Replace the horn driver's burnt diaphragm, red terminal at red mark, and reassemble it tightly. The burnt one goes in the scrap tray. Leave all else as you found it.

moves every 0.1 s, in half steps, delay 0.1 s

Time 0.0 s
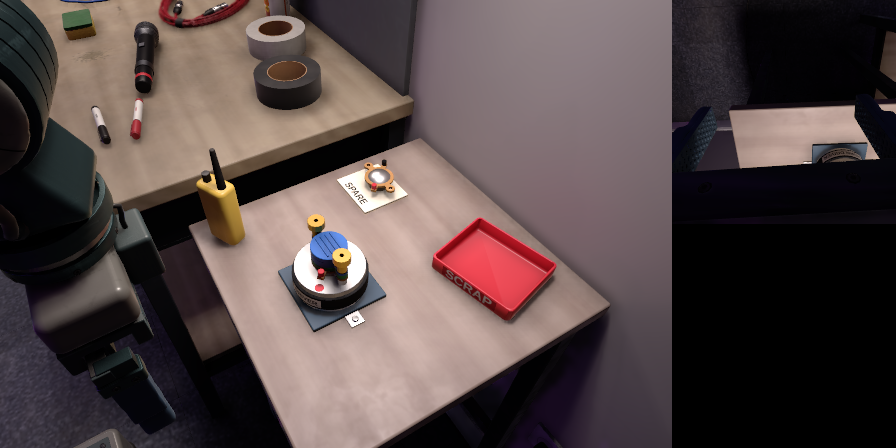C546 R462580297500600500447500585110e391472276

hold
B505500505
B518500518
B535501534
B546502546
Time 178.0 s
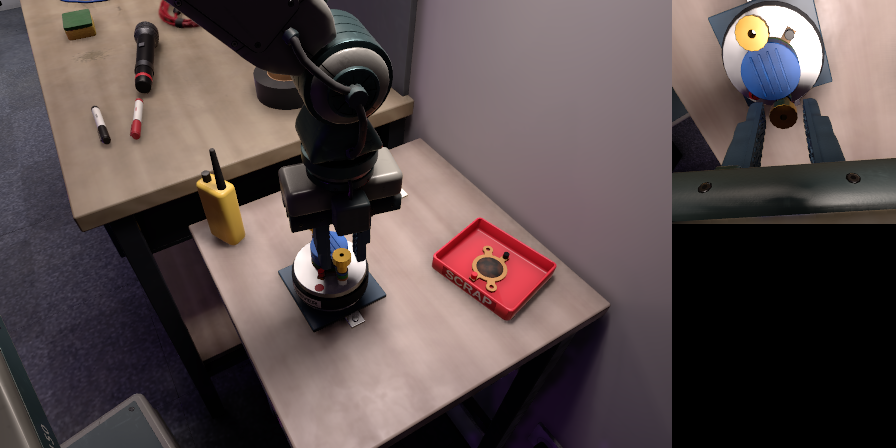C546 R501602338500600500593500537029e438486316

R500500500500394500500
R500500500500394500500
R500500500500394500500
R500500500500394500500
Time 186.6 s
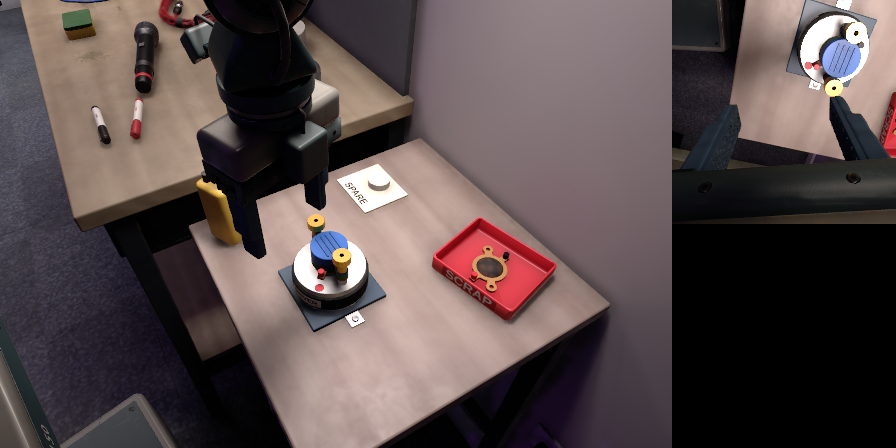C546 R488580330500600500565500576070e419475301

hold
hold
hold
hold
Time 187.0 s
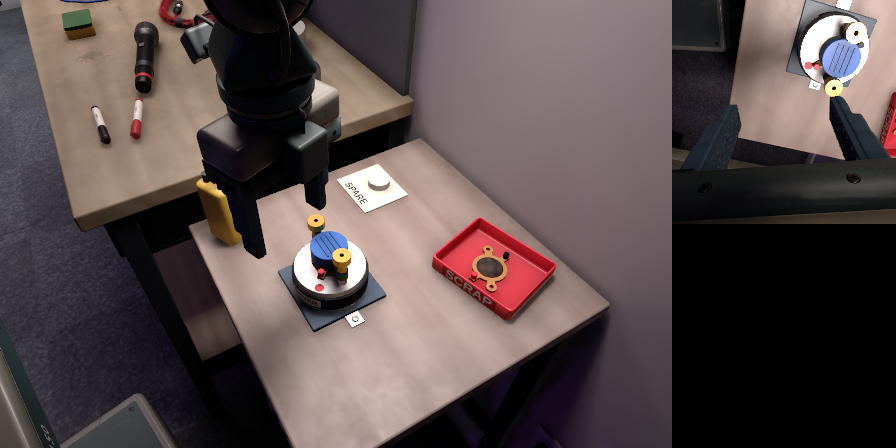C546 R488580330500600500565500576070e419475301

done
